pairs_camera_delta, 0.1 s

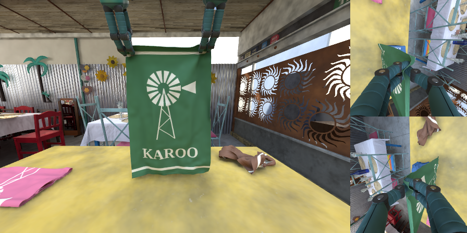R 88 -204 341, -2 71 71, 1 71 -71, 0, tips 0 -5 146, 12 -1 146, -12 3 147. L -138 -198 342, 0 71 70, 0 -70 71, 0, tips 0 0 143, 12 -4 147, -12 -4 147. Base. Head 0 10. Camera 1098, 0 -98 -17

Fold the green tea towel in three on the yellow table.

R: position x=+0 y=+20 z=-15 rotation rx=-1.5 ry=+0.3 rz=+0.0 thumb thumb_x=+0 thumb_y=+26 thumb_z=-16 index index_x=+0 index_y=-18 index_z=-10 middle middle_x=+0 middle_y=-20 middle_z=-11 | L: position x=-2 y=+19 z=-14 rotation rx=-1.5 ry=+0.0 rz=+0.0 grip=+1 thumb thumb_x=+0 thumb_y=-20 thumb_z=-13 index index_x=+0 index_y=+21 index_z=-12 middle middle_x=+0 middle_y=+21 middle_z=-12
